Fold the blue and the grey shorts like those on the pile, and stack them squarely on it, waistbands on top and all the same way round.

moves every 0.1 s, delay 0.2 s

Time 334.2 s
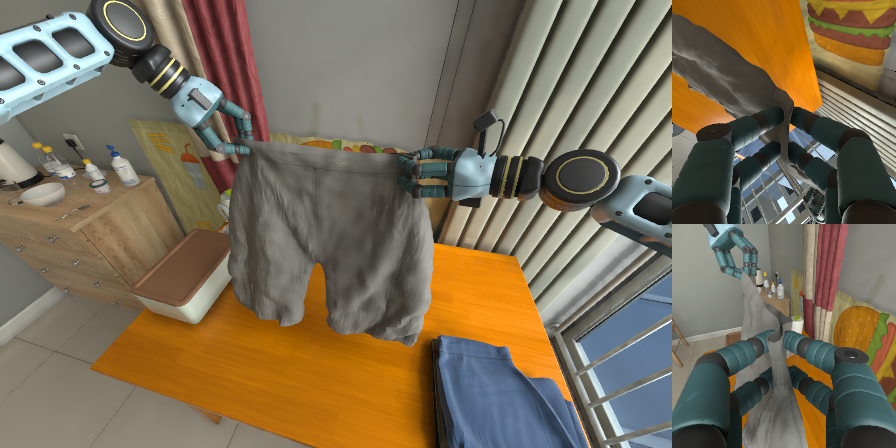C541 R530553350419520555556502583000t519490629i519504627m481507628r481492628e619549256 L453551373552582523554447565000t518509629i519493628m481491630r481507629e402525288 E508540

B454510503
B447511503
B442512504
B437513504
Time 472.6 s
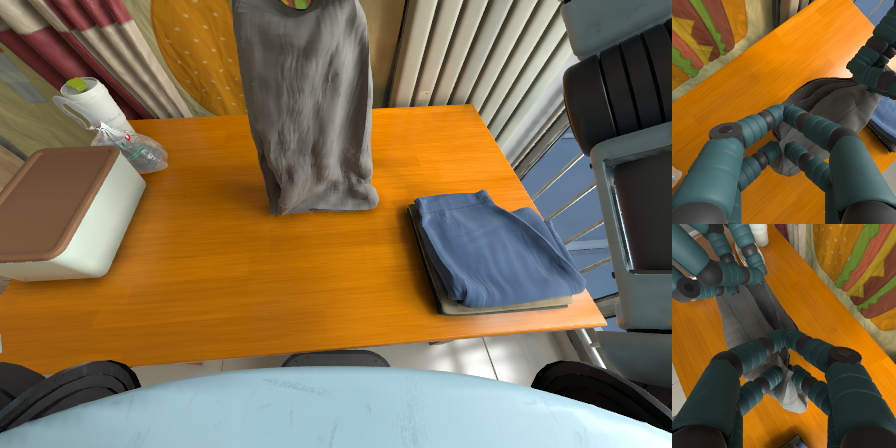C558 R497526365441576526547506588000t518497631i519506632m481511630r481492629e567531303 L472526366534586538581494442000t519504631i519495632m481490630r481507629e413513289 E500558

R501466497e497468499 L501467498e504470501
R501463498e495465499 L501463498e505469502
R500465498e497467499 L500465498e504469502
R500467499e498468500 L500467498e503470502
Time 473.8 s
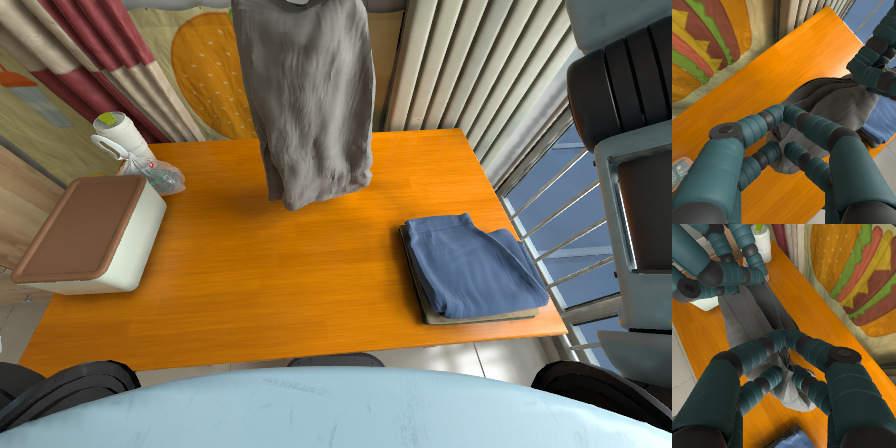C558 R497525365441576526547506588000t518497631i519506632m481511630r481492629e566531303 L472525366534586538581494442000t519504631i519495632m481490630r481507629e414513289 E500558

hold
hold
hold
hold
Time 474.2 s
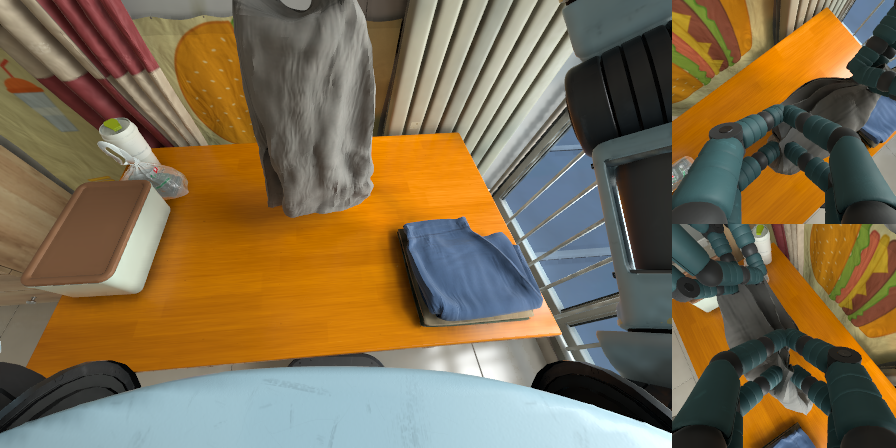C558 R497526365441576526547506588000t518497631i519506632m481511630r481492629e567531303 L472527366534586538581494442000t519504631i519495632m481490630r481507629e413513288 E500558

hold
hold
E500491
E500469
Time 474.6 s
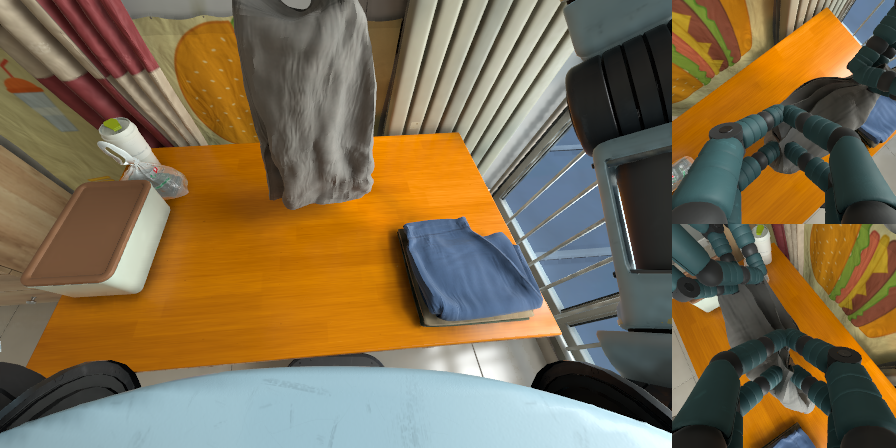C558 R498526365441576526547506588000t518497631i519506632m481511630r481492629e567531303 L472527366534586538581494442000t519504631i519495632m481490630r481507629e413513288 E500558

E500446
E500435
E500446
hold
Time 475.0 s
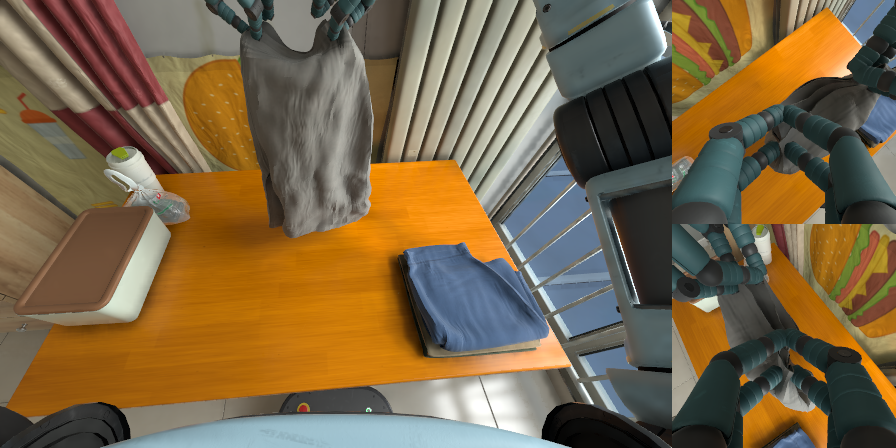C551 R498528363441576526547506588000t518497631i519506632m481511630r481492629e567533301 L472529364534586538581494442000t519504631i519495632m481490630r481507629e413515287 E500551

hold
hold
hold
hold
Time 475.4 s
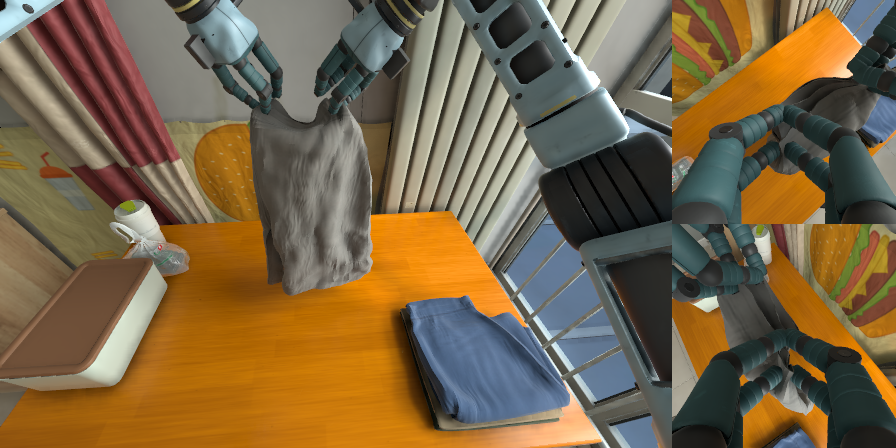C542 R498531362441576526547506588000t518497631i519506632m481511630r481492629e567536299 L472532362534586538581494442000t519504631i519495632m481490630r481507629e413518285 E500542

hold
hold
hold
hold
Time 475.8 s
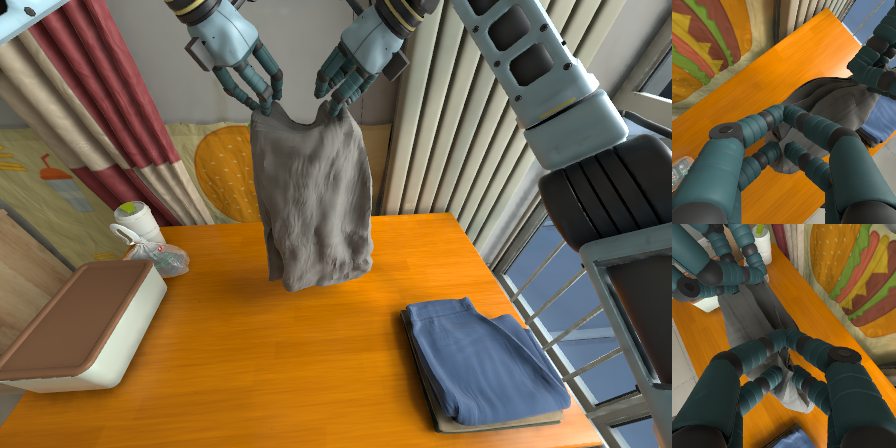C542 R498531362441576526547506588000t518497631i519506632m481511630r481492629e567536299 L472532362534586538581494442000t519504631i519495632m481490630r481507629e413518285 E500542

hold
hold
hold
hold
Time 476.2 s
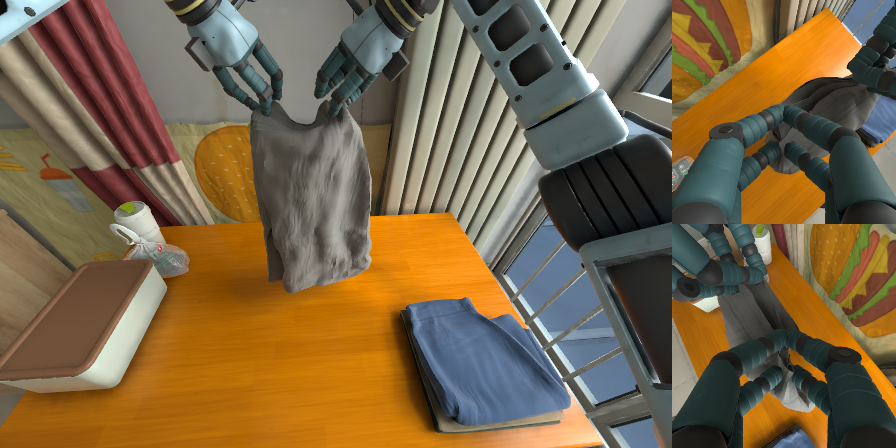C542 R498531362441576526547506588000t518497631i519506632m481511630r481492629e567536299 L472532362534586538581494442000t519504631i519495632m481490630r481507629e413518285 E500542

hold
hold
hold
hold
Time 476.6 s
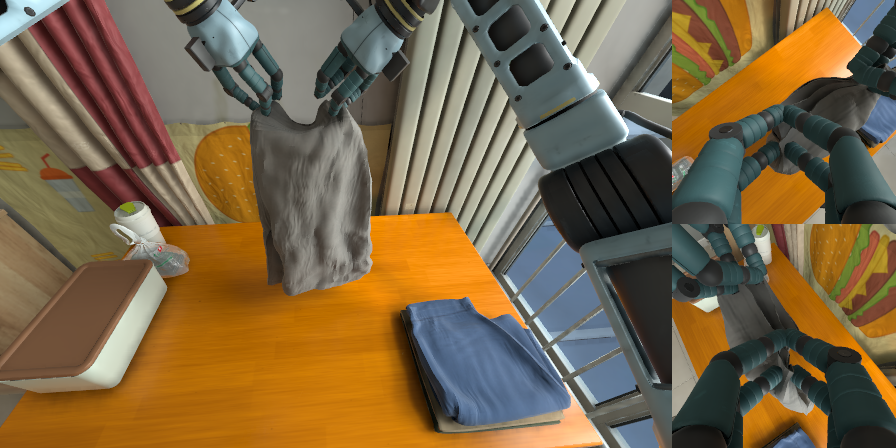C542 R498531362441576526547506588000t518497631i519506632m481511630r481492629e567536299 L472532362534586538581494442000t519504631i519495632m481490630r481507629e413518285 E500542

hold
hold
hold
hold
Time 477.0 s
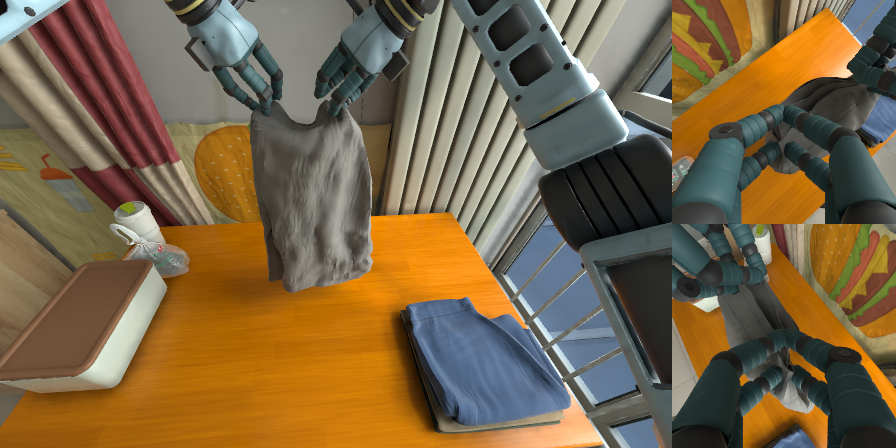C542 R498531362441576526547506588000t518497631i519506632m481511630r481492629e567536299 L472532362534586538581494442000t519504631i519495632m481490630r481507629e413518285 E500542

hold
hold
hold
hold
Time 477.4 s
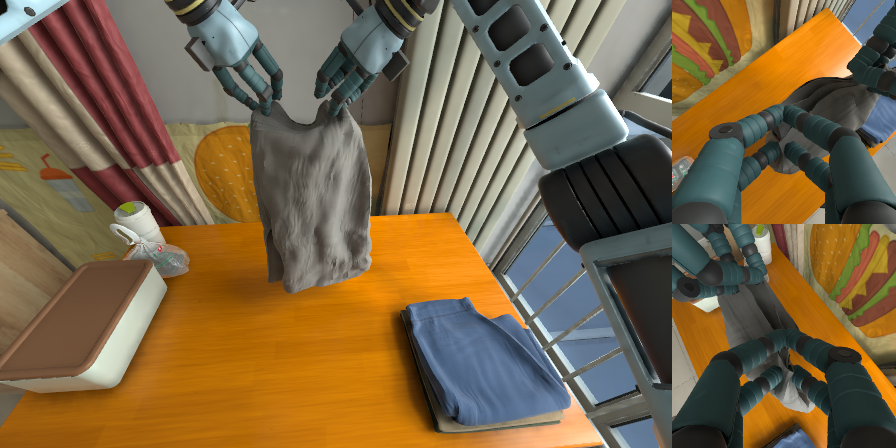C542 R498531362441576526547506588000t518497631i519506632m481511630r481492629e567536299 L472532362534586538581494442000t519504631i519495632m481490630r481507629e413518285 E500542

hold
hold
hold
hold
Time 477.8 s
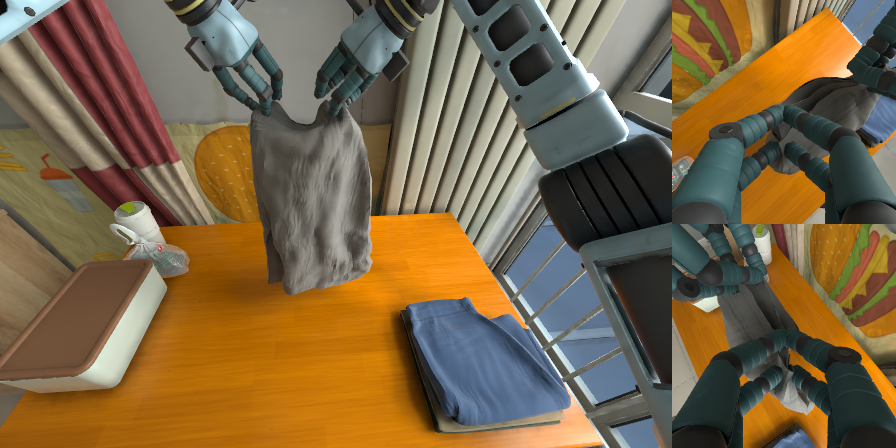C542 R498531362441576526547506588000t518497631i519506632m481511630r481492629e567536299 L472532362534586538581494442000t519504631i519495632m481490630r481507629e413518285 E500542

hold
hold
hold
hold
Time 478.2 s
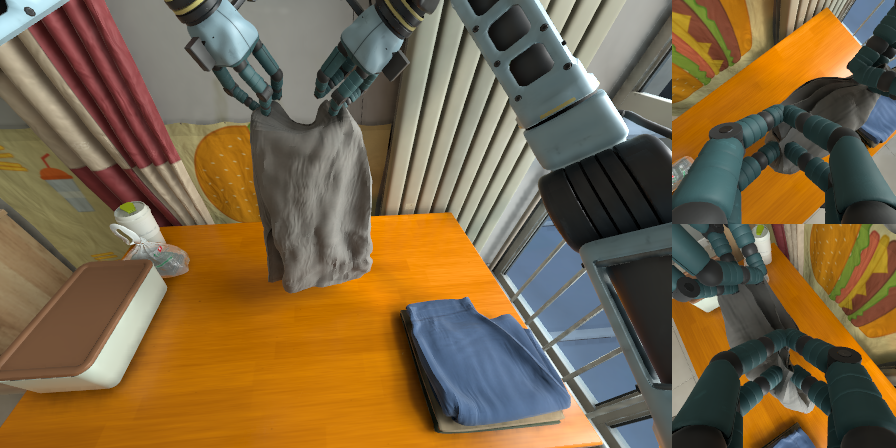C542 R498531362441576526547506588000t518497631i519506632m481511630r481492629e567536299 L472532362534586538581494442000t519504631i519495632m481490630r481507629e413518285 E500542

hold
B500499500
B498494501
B495485502
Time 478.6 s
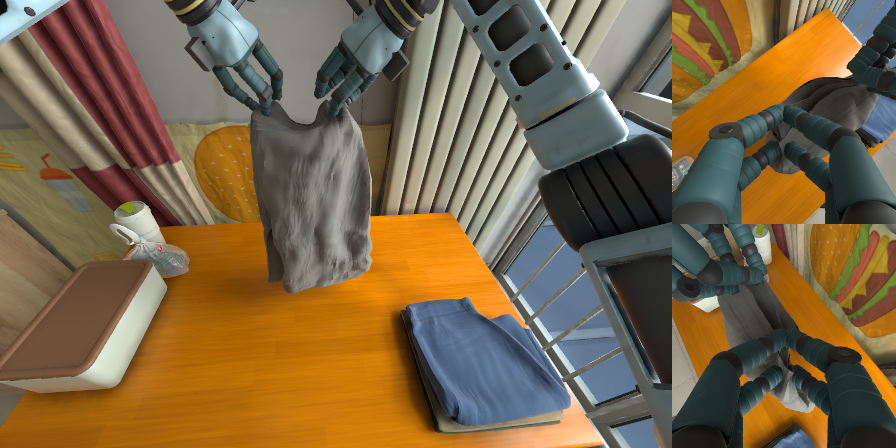C542 R498531362441576526547506588000t518497631i519506632m481511630r481492629e567536299 L472532362534586538581494442000t519504631i519495632m481490630r481507629e413518285 E500542

B492475503
B489466504
B486457505
B484449506
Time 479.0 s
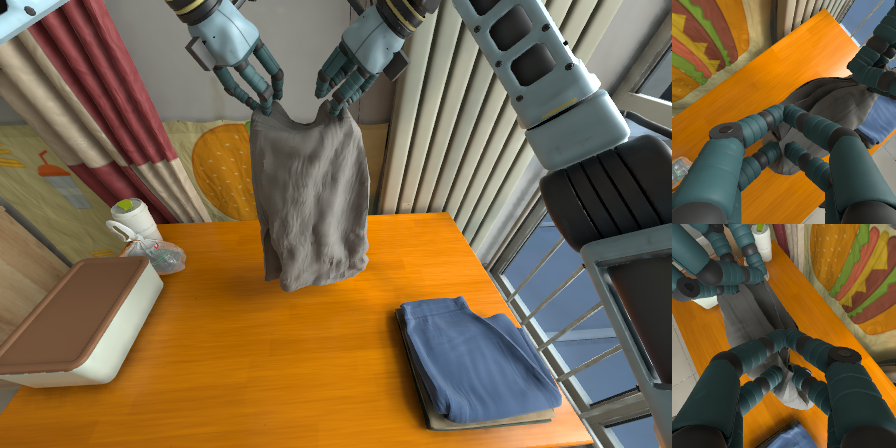C542 R498531361441577526547506588000t518497631i519506632m481511630r481492629e568536299 L472532362534586538581493442000t519504631i519495632m481490630r481507629e413518285 E500542

B482443507
B480438507
B479434508
B478431508
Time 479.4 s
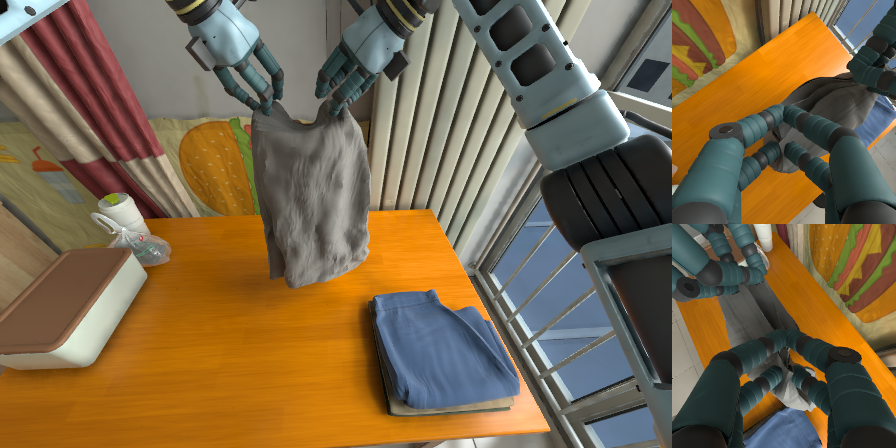C542 R498531361441576526547506588000t518497631i519506632m481511630r481492629e565536300 L472532362534586538581494442000t519504631i519495632m481490630r481507629e411518286 E500542

B478430508
B478431508
B479432508
B480435508
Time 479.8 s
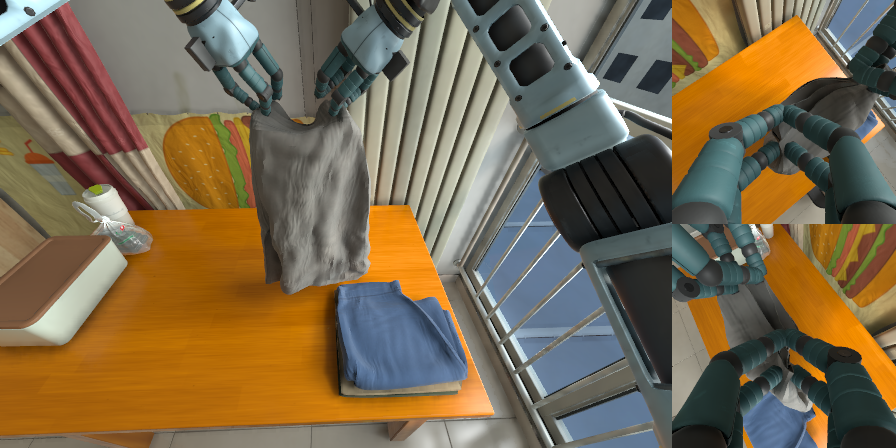C542 R498531362441576526547506588000t518497631i519506632m481511630r481492629e564536300 L472531362534586538581494442000t519504631i519495632m481490630r481507629e410518286 E500542

B481440507
B482446506
B484452505
B487460505
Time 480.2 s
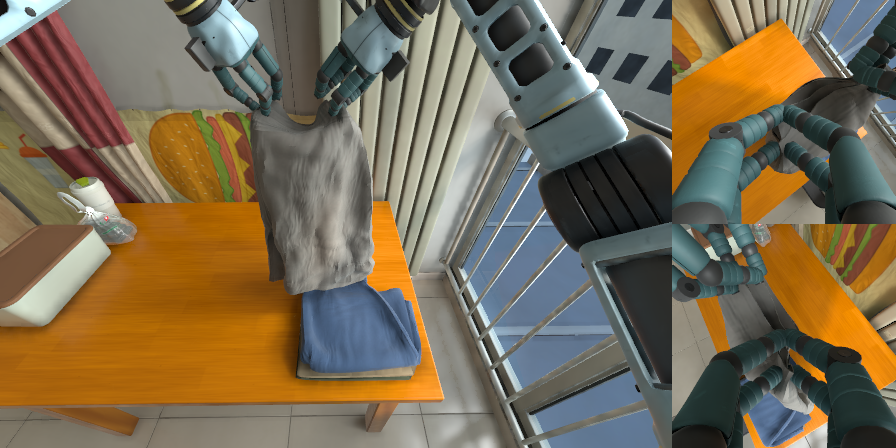C542 R497531362440576526547507588000t518497631i519506632m481511630r481492629e564536300 L472532362534586538581494442000t519504631i519495632m481490630r481507629e410518286 E500542

B490469504
B493479503
B497488502
hold
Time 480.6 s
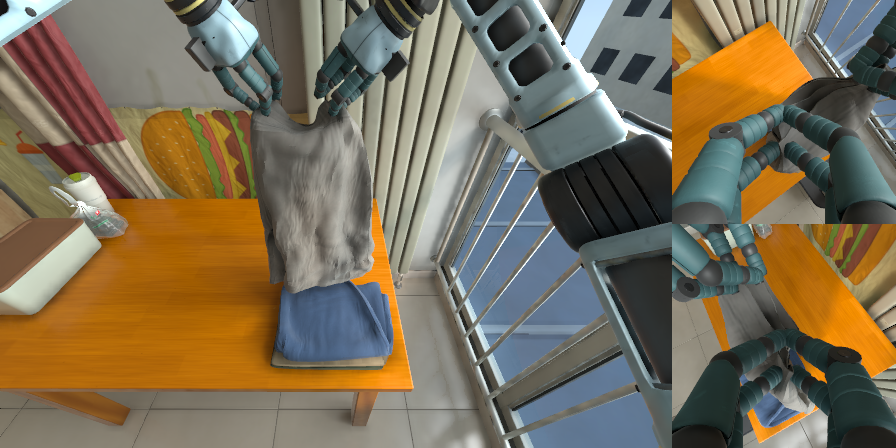C542 R497531362440576526547507588000t518497631i519506632m481511630r481492629e565536300 L472531362534586538581494442000t519504631i519495632m481490630r481507629e411518286 E500542

hold
hold
hold
hold
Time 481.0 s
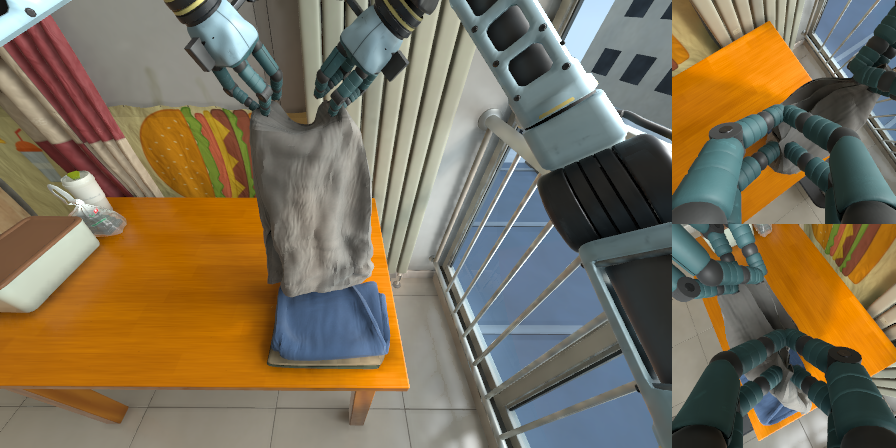C542 R497531362441576526547506588000t518497631i519506632m481511630r481492629e567536299 L472532362534586538581494442000t519504631i519495632m481490630r481507629e413518285 E500542

hold
hold
hold
hold
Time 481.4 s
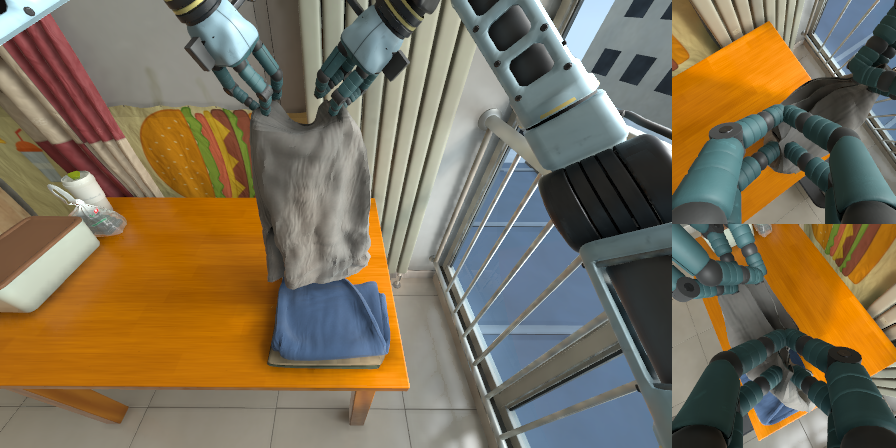C542 R498531362441576526547506588000t518497631i519506632m481511630r481492629e567536299 L472531362534586538581494442000t519504631i519495632m481490630r481507629e413518285 E500542

R500499498
hold
hold
hold
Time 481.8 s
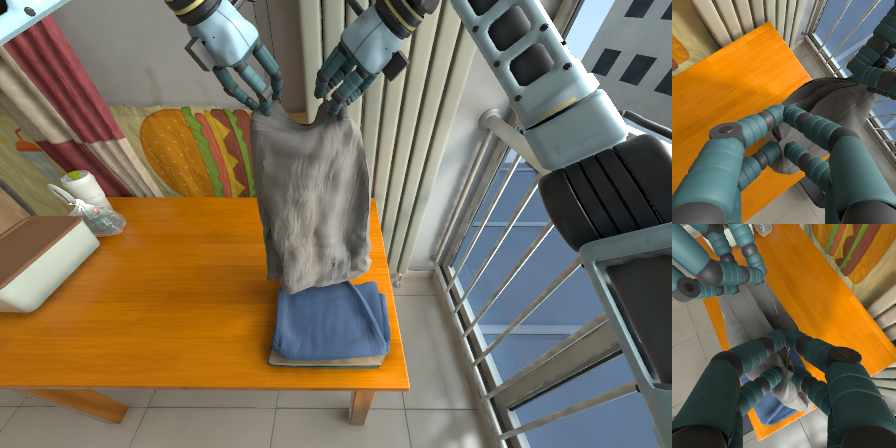C542 R497531362441576526547506588000t518497631i519506632m481511630r481492629e567536299 L472532362534586538581494442000t519504631i519495632m481490630r481507629e413518285 E500542

hold
hold
hold
hold
